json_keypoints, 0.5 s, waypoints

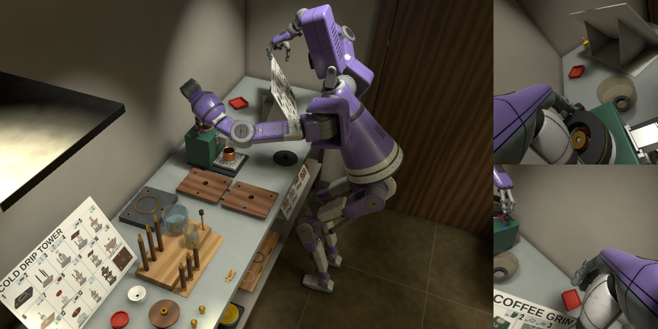R 422 -250 384, 0 0 -100, 99 15 0, 61, tips 15 9 125, 24 84 125, 7 85 126, -10 41 66. L 623 152 233, 0 1 -100, -18 98 1, 96, tips 16 9 124, 24 -101 126, 6 -102 125, -10 -40 64. Base. Camera -195 1593 1313, 30 -71 -64, -92 -39 1
{"right": {"points": [422.3, -249.9, 503.9, 382.3, -256.4, 383.9, 462.3, -243.9, 383.9], "thumb": [15.1, 8.5, 124.7], "index": [24.0, 84.1, 125.5], "middle": [6.7, 84.9, 125.6], "ring": [-9.8, 40.5, 65.8]}, "left": {"points": [622.6, 150.8, 352.9, 611.9, 209.1, 233.5, 633.2, 95.0, 232.3], "thumb": [15.6, 9.5, 123.9], "index": [24.1, -101.4, 125.8], "middle": [6.2, -102.3, 125.2], "ring": [-9.7, -40.5, 63.5]}, "base": [0.0, 0.0, 0.000]}

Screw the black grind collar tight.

{"right": {"points": [422.2, -249.9, 503.9, 382.3, -256.5, 383.9, 462.2, -244.1, 383.9], "thumb": [15.1, 8.4, 124.7], "index": [23.9, 84.5, 125.5]}, "left": {"points": [622.5, 151.5, 352.8, 566.4, 168.4, 233.1, 677.2, 135.0, 232.4], "thumb": [14.8, 9.5, 124.1], "index": [23.2, -102.0, 125.3], "middle": [6.0, -102.5, 125.2], "ring": [-9.8, -40.4, 65.2]}, "base": [-0.1, -0.1, 0.000]}
